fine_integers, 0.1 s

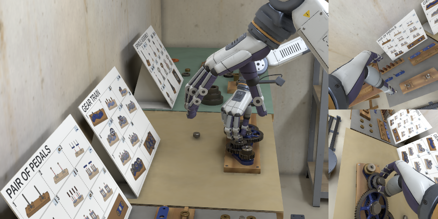R 416 -365 87, 0 -1 -100, 55 84 -1, 29, tips 15 25 124, 24 68 126, 6 68 125, -10 40 66, -21 39 60. L 440 337 418, 0 0 -100, -100 0 0, 96, tips 15 12 123, 21 -106 124, 4 -106 125, -13 -107 122, -28 -104 102. Base. Camera 422 1222 727, 13 -93 -33, -99 -14 -2
41552,-36511,8715,-8973,-30105,117,2853,1488,2478,12402,2401,6828,12558,576,6834,12478,-972,4021,6600,-2098,3909,5966,44001,33715,41761,22216,-22209,2,9600,1508,1201,12308,2107,-10566,12423,401,-10619,12530,-1251,-10691,12154,-2811,-10437,10222,0,0,0

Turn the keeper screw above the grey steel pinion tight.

41567,-36394,8736,-1688,-31374,-27,2820,1524,2493,12403,2397,6823,12560,572,6782,12474,-977,4015,6600,-2065,3864,5980,44003,33705,41735,22215,-22203,0,9600,1508,1201,12308,2107,-10566,12423,401,-10619,12530,-1251,-10691,12154,-2811,-10437,10222,0,-11,2
